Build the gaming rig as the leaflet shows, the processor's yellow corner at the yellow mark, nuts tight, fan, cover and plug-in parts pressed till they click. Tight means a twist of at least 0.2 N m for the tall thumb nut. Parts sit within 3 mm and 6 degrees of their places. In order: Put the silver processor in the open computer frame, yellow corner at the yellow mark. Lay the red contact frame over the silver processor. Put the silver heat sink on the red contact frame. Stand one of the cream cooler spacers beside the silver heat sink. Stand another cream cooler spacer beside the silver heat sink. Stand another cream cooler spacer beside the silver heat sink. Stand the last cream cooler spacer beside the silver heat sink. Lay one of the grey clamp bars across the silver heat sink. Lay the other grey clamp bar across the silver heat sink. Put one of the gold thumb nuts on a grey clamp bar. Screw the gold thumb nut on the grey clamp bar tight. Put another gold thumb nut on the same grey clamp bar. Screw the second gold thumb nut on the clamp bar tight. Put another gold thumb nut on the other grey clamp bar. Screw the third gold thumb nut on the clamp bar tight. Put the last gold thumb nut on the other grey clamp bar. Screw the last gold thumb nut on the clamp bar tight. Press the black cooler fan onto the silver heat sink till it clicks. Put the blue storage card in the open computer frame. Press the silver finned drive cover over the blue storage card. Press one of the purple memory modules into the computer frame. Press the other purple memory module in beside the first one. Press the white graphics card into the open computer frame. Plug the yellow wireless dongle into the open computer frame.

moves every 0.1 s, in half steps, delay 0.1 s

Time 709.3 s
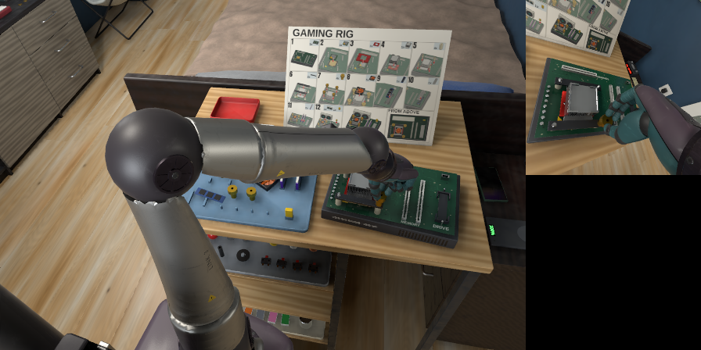C547 R549663384499600499572502569011t515534625i523560625m506560625r490541566l479539559e466569323

R502496499502416499500
R502496499502404499500
R503498501502392499500
R503498501503376501500e576530578
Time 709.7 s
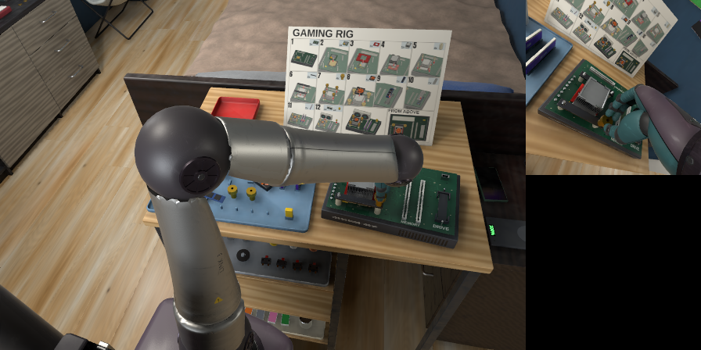C547 R550663384500600499530501595011t515534625i523560625m506560625r490541566l479539559e473569323

R502500499503364501500
R502502499501352502500
R501502497501348502500
R501502497499346503500
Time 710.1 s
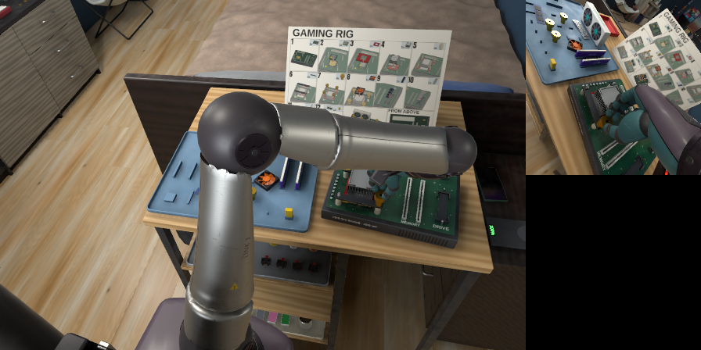C547 R550662385501600500454501589011t515534625i523560625m506560625r490541566l479539559e487575335

R501502495499352503500
R500508496498392501500
R500516496498444501500
R498516497497518502500
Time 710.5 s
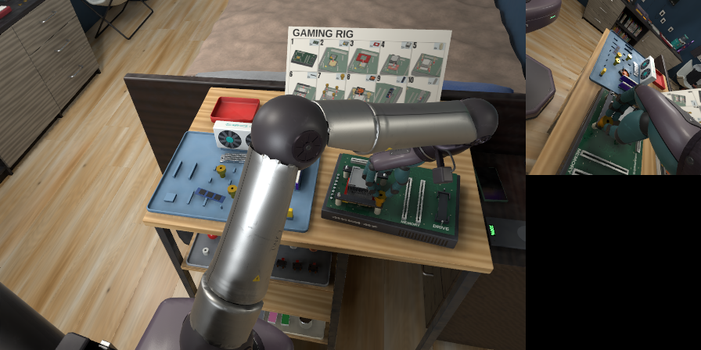C547 R550663384500600501405500532011t515534625i523560625m506560625r490541566l479539559e501584345

R500510496498574501500
R501508495498614501500e450460465
R501508495497628499500t500500499m500502501
R500508496498634501500m500502502
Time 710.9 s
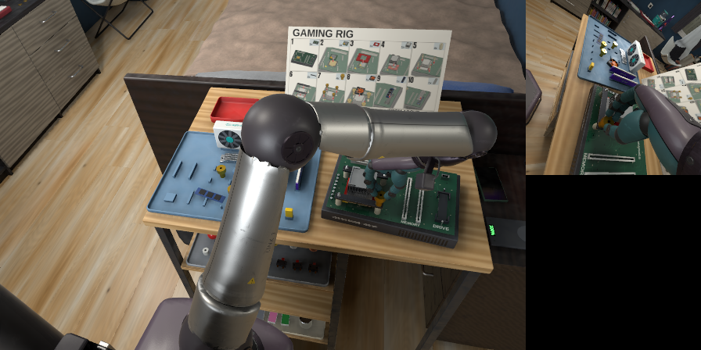C547 R550664384500600501424499565011t515534625i523560625m506559624r490541566l479539559e498581342

R500508496498634501500e411456446
R500508496498634501500e405460443
R501508495498632501500m500503503
R501508495498624501500
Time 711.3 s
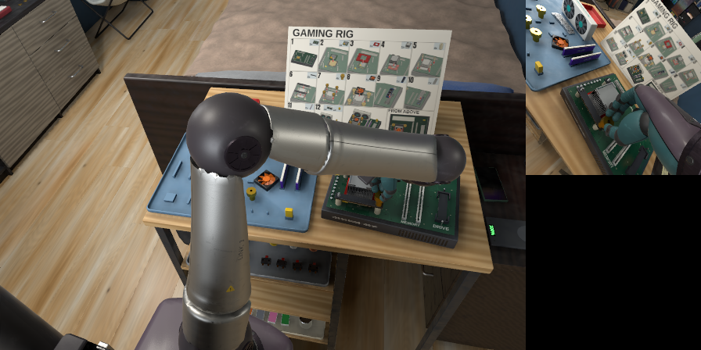C547 R550664385500600500490500600011t515534624i523560625m506559624r490541566l479539559e484573334

R503508493498612501500
R502510492498602501500m500503503
R503512493497594499500
R501512495497588499500e449502508
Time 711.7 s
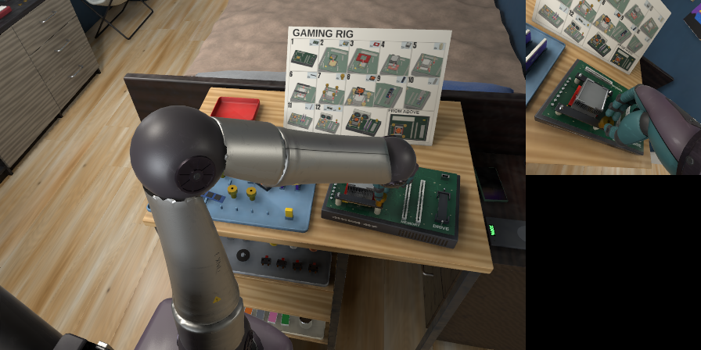C547 R549664385499600500551500586011t515534624i523560625m507560625r490541566l479539559e472569323

R501512495497582499500e437510543
R501512495500560500500
R500510493m499503503
R499510491498514501500
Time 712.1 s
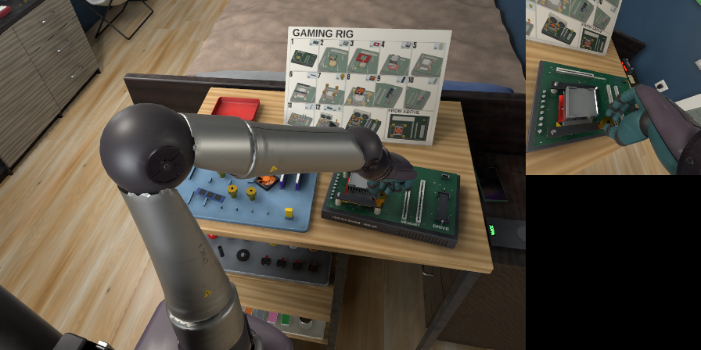C547 R550664385500600501582499557011t515534624i523560625m507559625r490541566l479539559e463570326

R499510491m499504504
hold
hold
R499506491t500491501i500509500m500515503
R499500491m500517502
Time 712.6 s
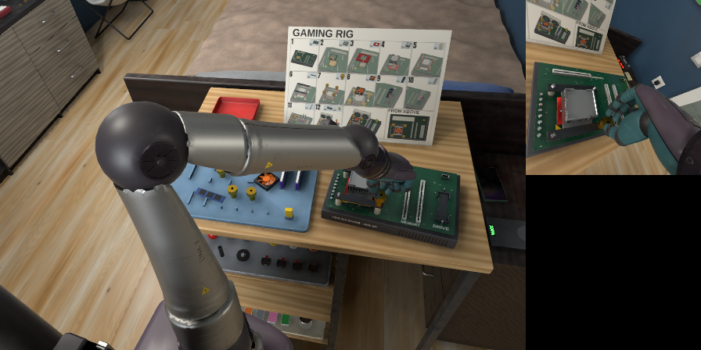C547 R550663385501600500584499555011t515534624i523560625m506559625r490541566l479539559e461570328

R500500493499498503500i500507500m500519502
R502500496501492502500t500497500m500508500
R502502499m500497498
R499506498m500493498
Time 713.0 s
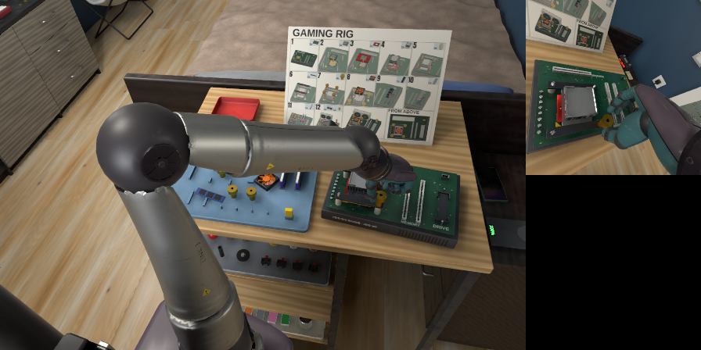C547 R550664384500600500583501556032t515525625i524569625m506576627r490541566l479539559e462570327

R497510499
R499514498
R500514500
R502514499
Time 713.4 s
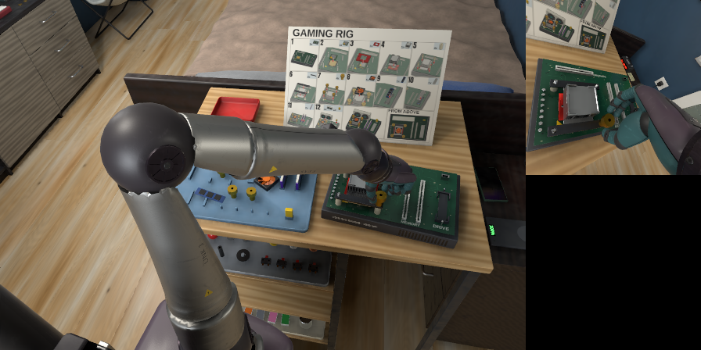C547 R549665384499600500582500558029t515525625i524569625m506570625r490541566l479539559e463570326

hold
hold
hold
hold
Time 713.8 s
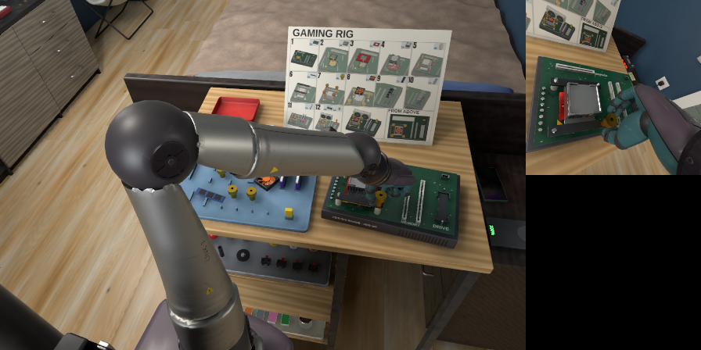C547 R550667384499600500582500558029t515525625i524569625m506569625r490541566l479539559e464570328

R499500498
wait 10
Rt500506500i500494500m500494500
R500498500t500512500i500488500m500488500
R500498500499500498500m500489500
R500498500499502498500t501508497i499497498m500498498r500500499
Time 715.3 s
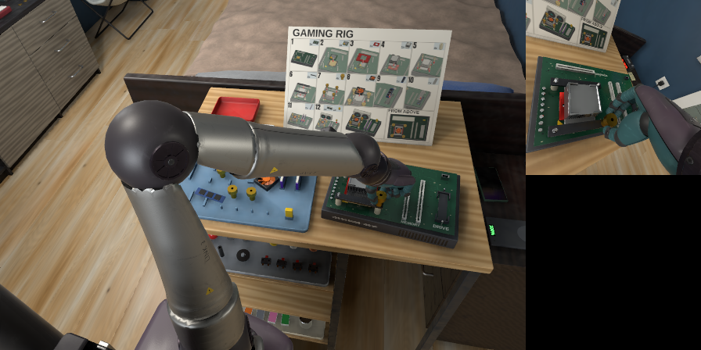C547 R550667385500600500582500558018t515530625i524563626m506563626r490541566l479539559e464570328

R499500498500516500500t503523491i498492496m500493495r500500497l500501498
R499502498500534500500t504533484i497486493m499488492l501500497
R500498500500548500500t504534483i497483493m499485492r500500497l501500497
R503498501500554500500t505536483i497481493m499482492r500500497l501500497
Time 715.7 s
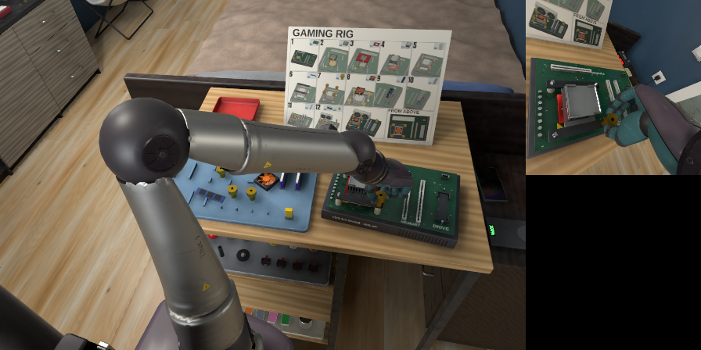C547 R549667385500600500588500548016t514532624i524563625m506563624r490541563l479539557e461571331

R502496499500554500500
R503496498500554500500m500481491r500500497l500500498
R502498496499554498500t507536483r500500497l500500498
R502498496499556498500
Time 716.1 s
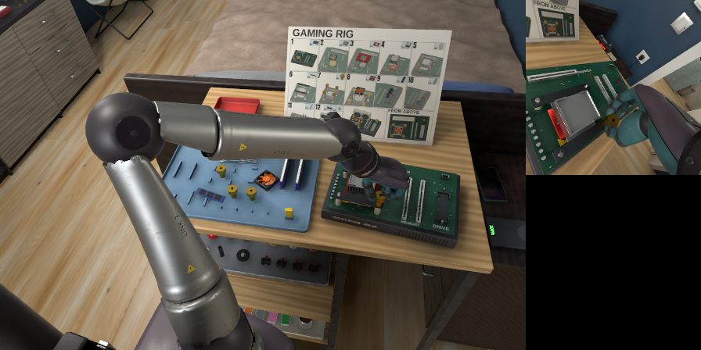C547 R549667385500600500598500519015t513533624i523561625m506564625r491540560l479539554e449579346

R502498496500556500500m498480491r499501497l500501498
R502498496500552500500
R504498495500538500500
Rt510535482m501482491r500501499l500501499
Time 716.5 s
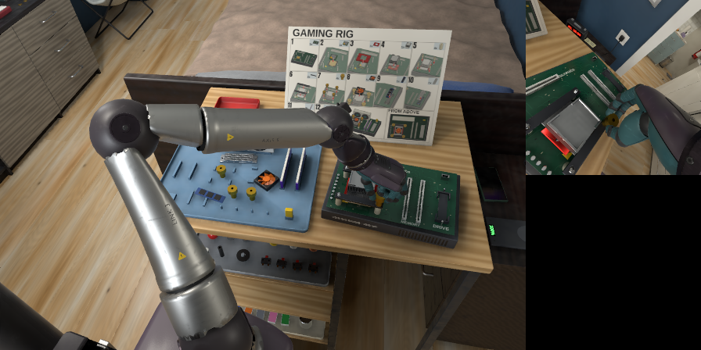C547 R549667385500600500599500489013t511534623i524561625m504563625r490541557l479540552e440591359

hold
hold
Rt512535482r500501499l500501500
hold
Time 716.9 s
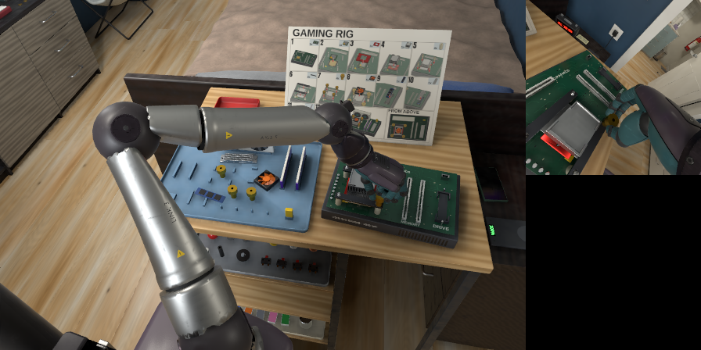C547 R549667385500600500599500483013t511534623i524560625m505563625r490542556l478541551e439595363

hold
hold
hold
Rt513535482
hold
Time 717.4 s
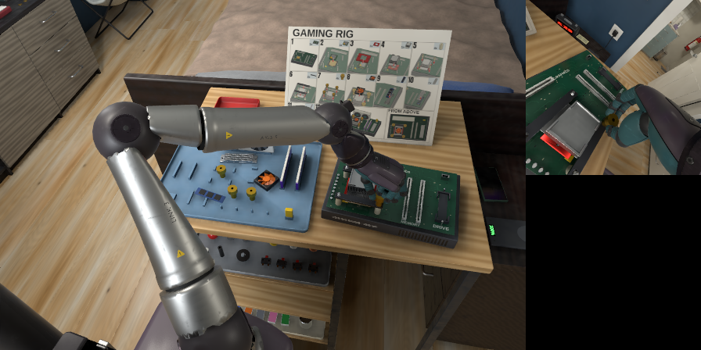C547 R549667385500600500599500483013t511534623i524560625m505563625r490543556l478542551e439595363

hold
hold
hold
hold
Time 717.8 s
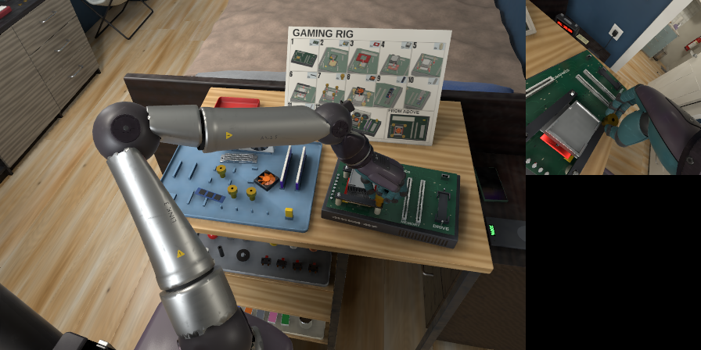C547 R549667385500600500599500483013t514533624i524561625m505563625r490543556l478542551e439595363

hold
Rt505519493i498491497m501491496
Rt499500500i500499500m500499500
Rt500498500i500502500m500502500
R502498496t500497500i500504500m499504500
Rt501494500i500507500m500508500r500499502l500499501
Rt501494500i499508500m501505500r500497503l500500503
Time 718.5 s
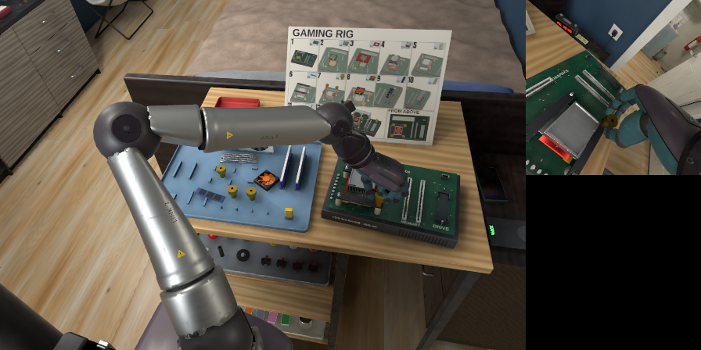C547 R550667385500600500599500483020t514529624i525563625m505565625r490543556l478542551e439595363

Ri499504500m501502500r500498506l500499504
Rt501499500m501499500r500499504
R501500497500484500500r500500503l501498505e504484484
R501500497500456500500r500500502l501498503
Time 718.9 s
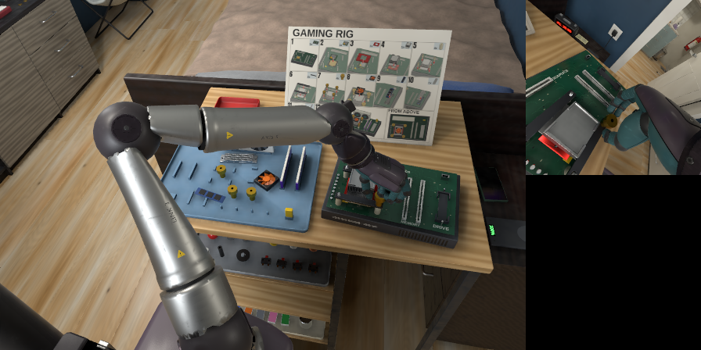C547 R550667385500600500599500483031t515524624i524569625m506569625r490540561l478541555e439595363

R500500496501430502500r500500502l501499503
R500498496501416502500r500500502
R500500496501412502500r500500502
R501500497502412499500r500500502l500500501
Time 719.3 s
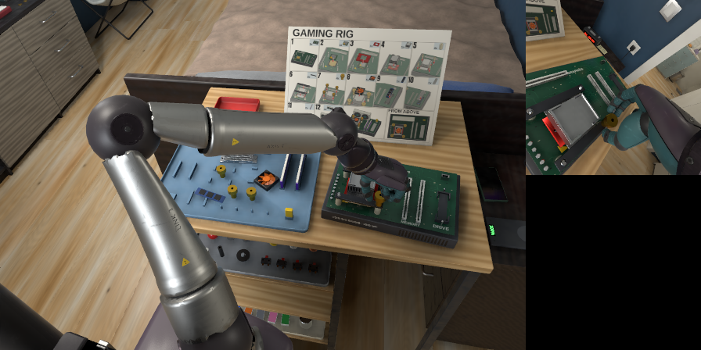C547 R550667385499600499599501515029t515524624i524569625m506569625r490540564l479539559e446582350

R501498497502426499500
R501494497502454496500
hold
R497498499500494500500
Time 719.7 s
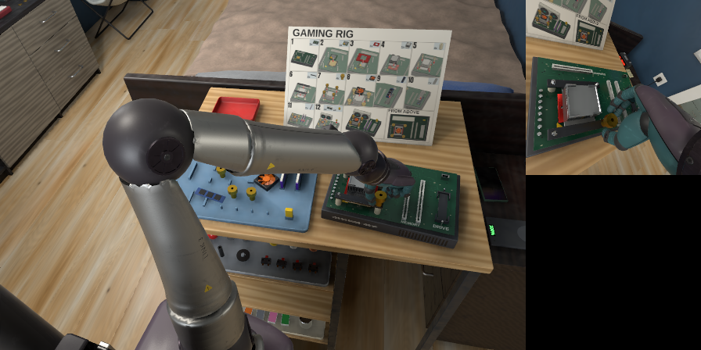C547 R550667385500600500583500556029t515524624i524569625m506569625r490540566l479539560e463571329

hold
hold
hold
hold
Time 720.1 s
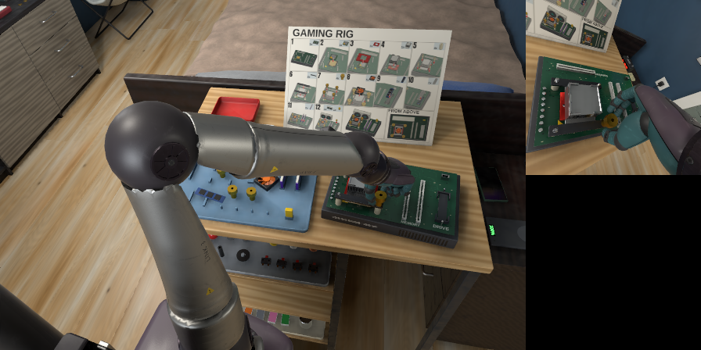C547 R549667385500600500582500558029t515524624i524569625m506569625r490540566l479539560e464570327

hold
hold
R502500496
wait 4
R500498500t500510500i500491500m500490500
R500498500502500499500t500511500i500489500m500489500
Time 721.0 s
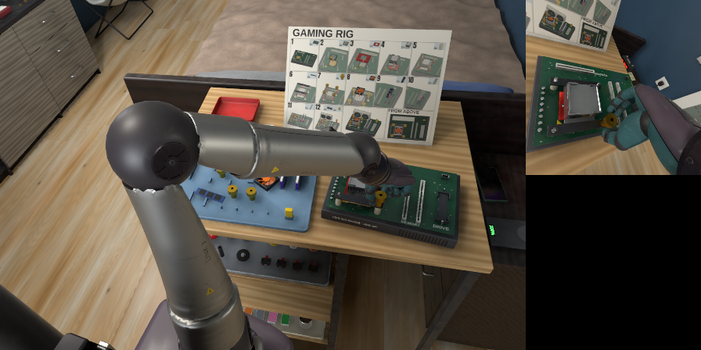C547 R550667384500600500582500558029t515524624i524569625m506569625r490540566l479539560e464570328

Rt500511500i500490500m500490500
R499498498500502500500t501508497i499498498m500498498l500500499
R499500498500518500500t503523491i498492496m500492495r500500498l501500497
R499500498500534500500t505535482i497485493m499486491r500500497
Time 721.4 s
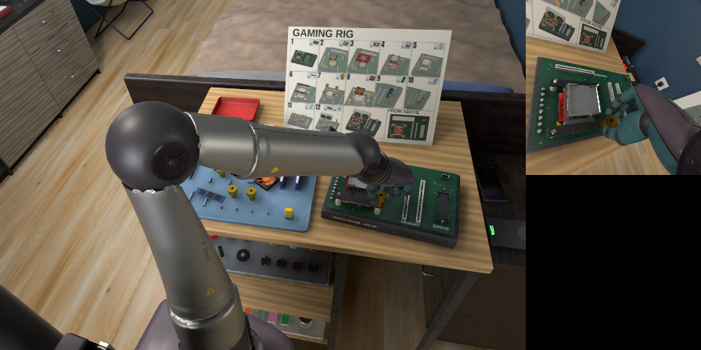C547 R550667385500600500582500558017t515530625i524563626m506562626r490540566l478539559e464570327

R500498500500548500500i497483494m499485492
R503498501500552500500t506535483i497481493m500482491r500500497l501500497e422546595
R503496501500556500500i496481493r500500497
R503496501500556500500
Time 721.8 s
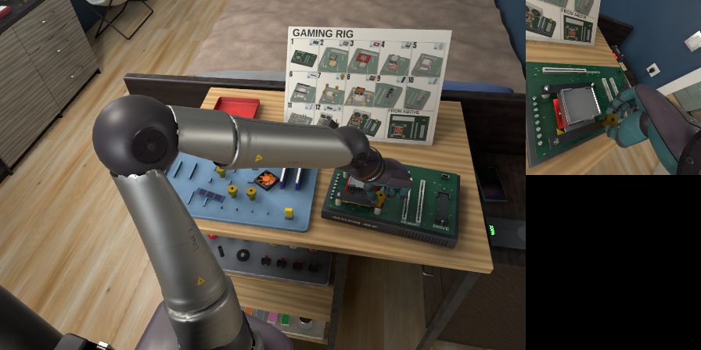C547 R549667385500600500592500538014t512533623i525562625m506562624r490540562l479539556e455574337

R501496502500556500500t510535483r500500497l500500498
R500498500499554498500
R500498500500554500500t514536483i497484494m496481491r500501497l500501498
R502498499500552500500
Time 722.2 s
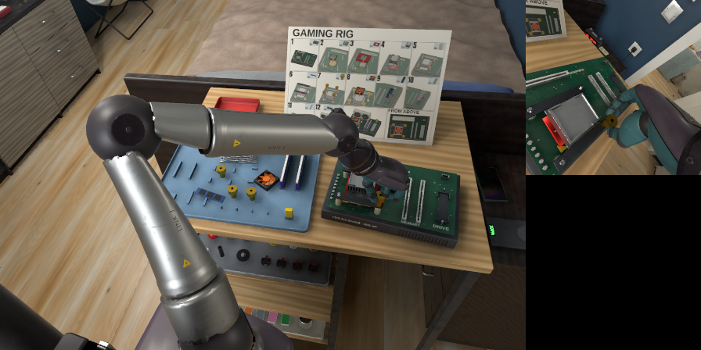C547 R550667385500600500600500507013t508533623i523560624m510562625r491540559l479539553e444586354

R502498499500538500500t517536483m496480490l500501499
hold
Rt519536482r499501499l500501499
hold
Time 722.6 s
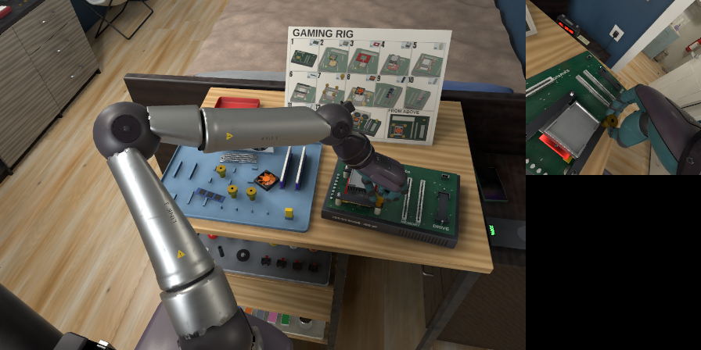C547 R550667385501600500599499484013t507533623i523560625m509563625r491540557l479540552e439595363

Rt520537481m496479489r499501499l500501499
hold
Rt520537481r500502499
R500498500
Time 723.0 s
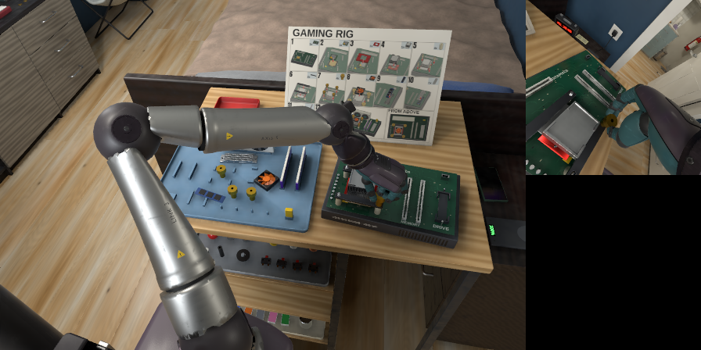C547 R550667385500600500599500483014t509532623i523560625m511562625r490541556l478542551e439595363

Rt521538480m494478488
hold
hold
hold
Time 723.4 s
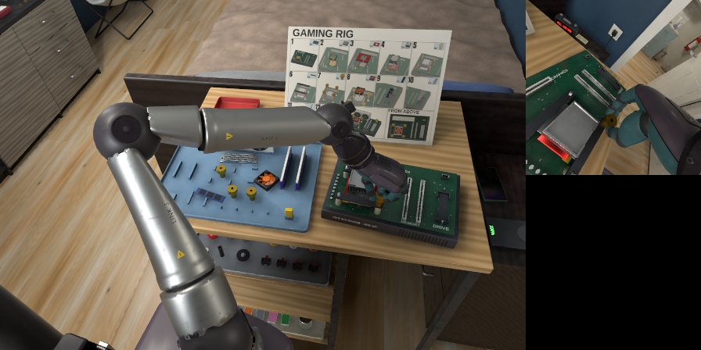C547 R550667385500600500599500483014t511532624i523561625m510562625r490543556l478542551e439595363

R501498502
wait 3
Rt511521493i499491497m496488495
Rt500501500i500499500m500499500
Rt500498500i500502500m501502500
Rt501496500i499504500m502504500
Rt503493500i500508500m500507500r500499502l500499501
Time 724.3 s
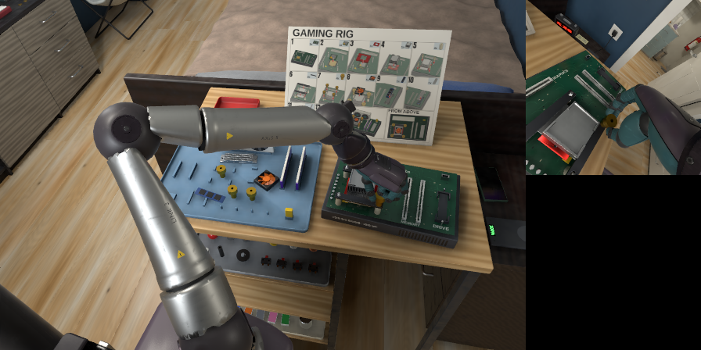C547 R550667385500600500599500483018t509530624i524562625m510564625r490543556l478542551e439595363

Rt505493500r500497503l500498505
Rt504496500i500503500m497503500r500498506l500499504
Rt503500500m498499500r500499504l501498504
R501498497500484500500m497499500l501499504
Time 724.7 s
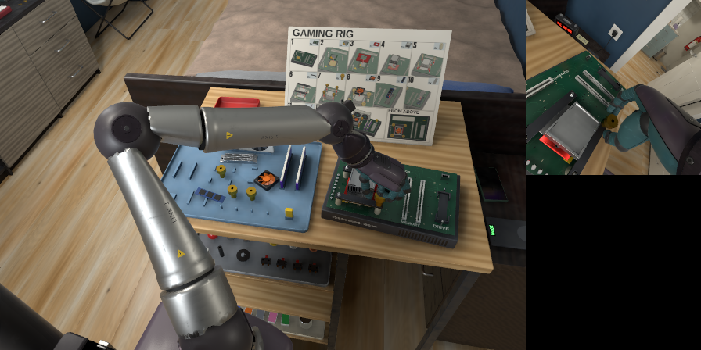C547 R550667385500600500599500483032t513523624i524569625m510570625r490540559l478540554e439595363

R501498497500456500500m498499500r500500502l501499504
R500500496500430500500r500500502
R499500494501416502500r500500502
R500502496501412502500r500500502
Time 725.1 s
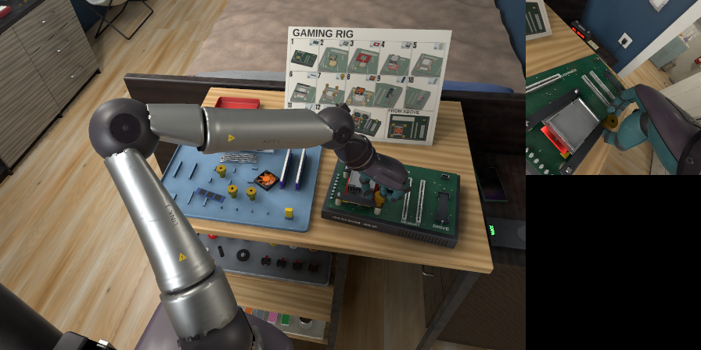C547 R550667385500600500600500502030t515524624i524569625m507569625r490540563l479539559e442588356

R501500497501410502500r500500502
R501496497502426499500r500500502e598440380
R501494497502454496500
hold
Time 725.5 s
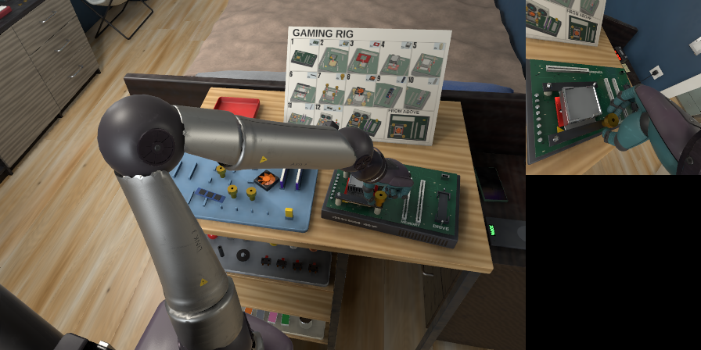C547 R550667385499600499586501550030t515524624i524569625m507569625r490540565l479539559e461572332

hold
hold
hold
R501498497t500511500i500489500m500488500
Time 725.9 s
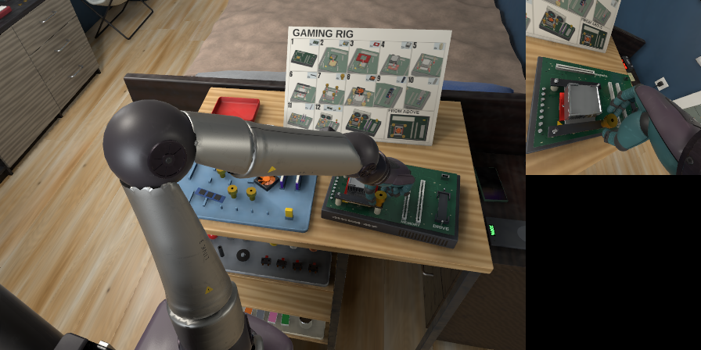C547 R550667385500600500582500558030t515524624i524569625m507569625r490540566l479539559e463570328

hold
Rt500511500i500492500m500494499
R499500498501502502500t501505498i499498499m499496497
R499502498501518502500t502520492i498491496m499489494r500500498l500501498
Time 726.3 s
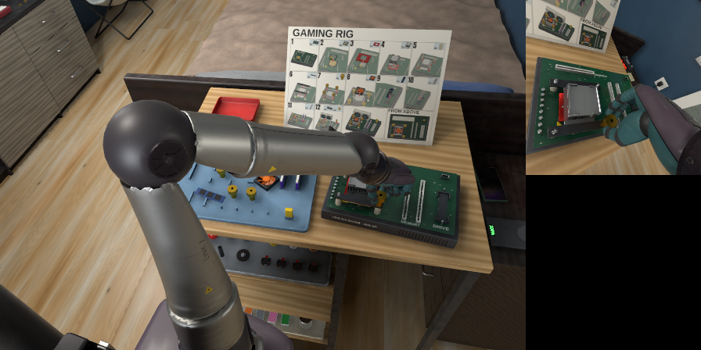C547 R550667385500600500582500557018t515530625i524562626m507563626r490540566l479539559e463570328

R501502497500536500500t504533485i497484493m499482491r500500497l501500497
R500500500498550501500t505536483i497482492m499480490l501500497
R500498500499556498500i497482493m498479490r500500497l501501497
R502498499500556500500r500500497l501500498
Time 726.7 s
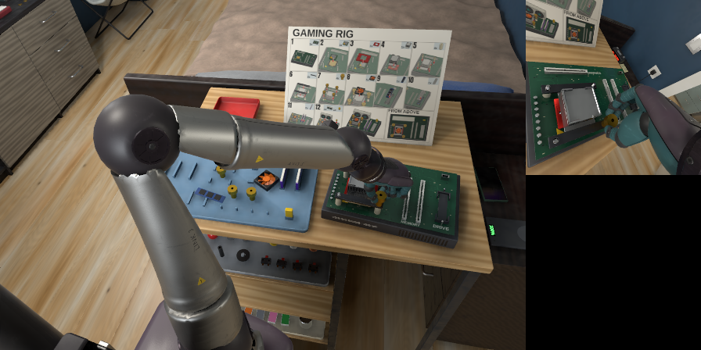C547 R550667385500600500592500540015t513532624i524560625m507563625r490540563l479539556e457573335

R502496499500556500500t508535483l500500498
R503498498500556500500t510534483i495483493m504484492r500500497l500500498
R503498498500556500500
R503498498500540500500
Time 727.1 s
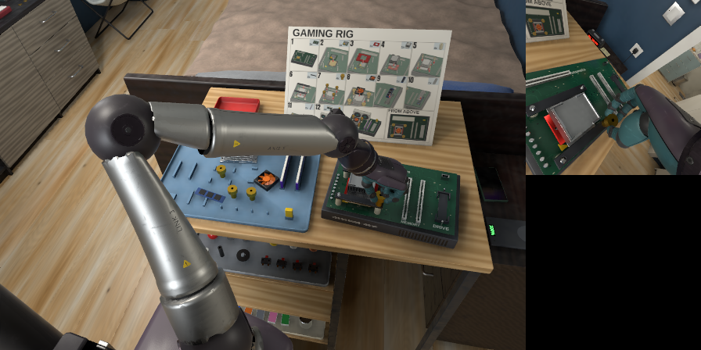C547 R549667385500600500600500509011t509533623i525559625m503560625r490540559l479540553e445583351

R502498499500522500500t513534484m501481491r500501498l500501498
R502498496
Rt516533484m500480490
Rt517532485r499501499l500501499
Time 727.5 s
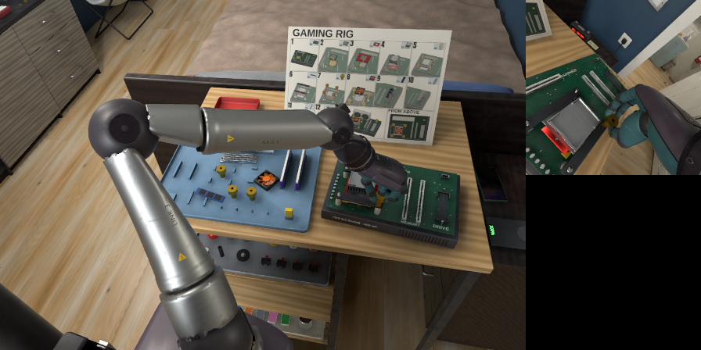C547 R549667385500600500600500496012t507534622i525559625m505562626r490541557l479541551e441590358

hold
hold
Rt518532485m500481490r500502499
hold
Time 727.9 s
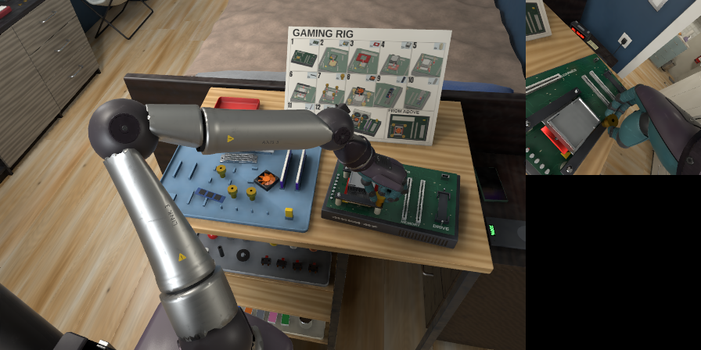C547 R550667385500600500600500496012t507533623i525559625m505562625r490542556l478541551e441590358

hold
Rt518532485m499481491
Ri496481492m498483492
Rt516534484
